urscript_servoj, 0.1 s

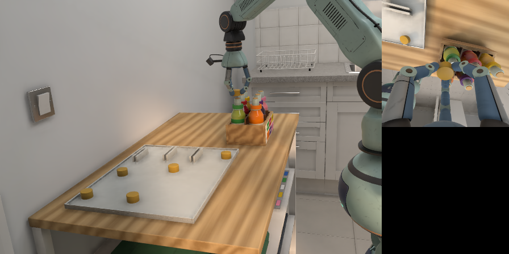R joints 36 30 82 4 63 71, 454 -323 206, 0 0 -100, -31 -95 0, 29, tips 0 -23 146, 20 11 145, -19 11 146. Torso joints 304. Base. Camera 127 1021 478, 34 -90 -28, -94 -34 -8
servoj([0.6240, 0.5212, 1.4355, 0.0697, 1.1024, 1.2363])
rq_move(203)
set_thumb([0.000, -0.023, 0.146])
set_index([0.020, 0.011, 0.145])
set_middle([-0.019, 0.011, 0.146])
set_torso([0.304])
set_base([0.000, 0.000, 0.0000])

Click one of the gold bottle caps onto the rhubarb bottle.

servoj([0.7177, 0.5523, 1.3727, 0.0709, 1.1398, 1.1451])
rq_move(231)
set_thumb([0.000, -0.011, 0.141])
set_index([0.006, 0.002, 0.138])
set_middle([-0.005, 0.002, 0.139])
